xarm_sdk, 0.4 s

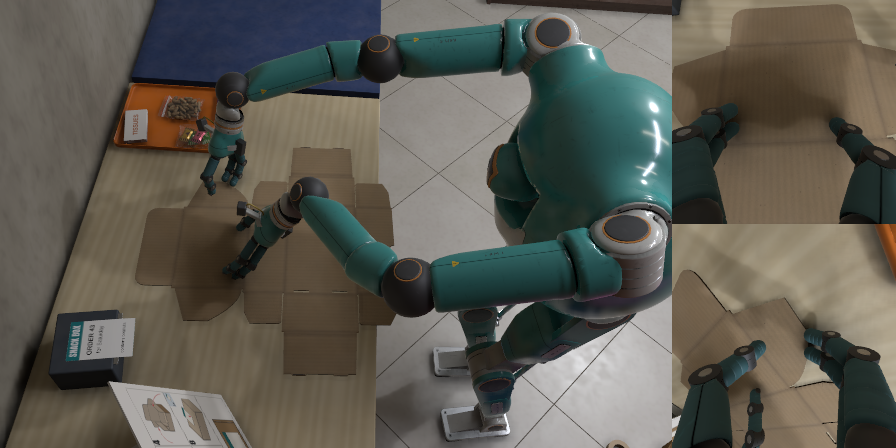R 709 -187 26, 19 24 -95, -57 -76 -31, 42, tips 0 -29 145, 12 30 147, -12 30 147. L 666 -16 22, 63 -3 -78, -12 -99 -6, 102, tips 0 60 145, 12 -58 147, -12 -59 147. Base. Camera 552 753 1171, -7 -58 -81, -100 5 4
right.set_servo_cartesian([708.8, -187.3, 26.0, -162.0, -0.4, -37.2])
right.set_gripper_position(284)
right.move_thumb(0.0, -29.0, 145.4)
right.move_index(11.5, 29.9, 147.1)
right.move_middle(-11.5, 30.5, 147.2)
left.set_servo_cartesian([666.5, -15.8, 21.7, -175.8, -38.9, -9.7])
left.set_gripper_position(684)
left.move_thumb(0.0, 60.1, 145.5)
left.move_index(11.5, -58.0, 146.9)
left.move_middle(-11.5, -59.1, 146.6)
base.move(0.0, 0.0, 0.0)

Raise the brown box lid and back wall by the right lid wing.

right.set_servo_cartesian([713.4, -182.2, 24.1, -161.7, -0.4, -37.2])
right.set_gripper_position(189)
right.move_thumb(0.0, -29.3, 146.0)
right.move_index(11.5, 27.4, 146.1)
right.move_middle(-11.5, 26.1, 146.3)
left.set_servo_cartesian([664.5, -12.0, 7.7, -176.1, -37.8, -9.1])
left.set_gripper_position(664)
left.move_thumb(0.0, 56.5, 146.0)
left.move_index(11.5, -55.5, 147.4)
left.move_middle(-11.5, -57.7, 147.3)
base.move(0.0, 0.1, 0.0)
